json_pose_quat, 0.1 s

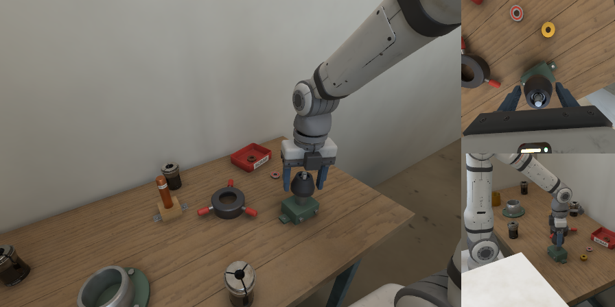R 388 -28 100, -1 0 -100, -38 -93 0, 72. Base. Camera 67 271 468, 79 -28 -54, -38 -92 -7
{"arm": {"position": [0.388, -0.028, 0.100], "rotation": [0.001, -0.982, 0.191, 0.003], "gripper": 0.072}, "base": [0.000, 0.000, 0.000]}

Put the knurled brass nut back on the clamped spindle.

{"arm": {"position": [0.388, -0.028, 0.122], "rotation": [0.002, -0.982, 0.191, 0.003]}}
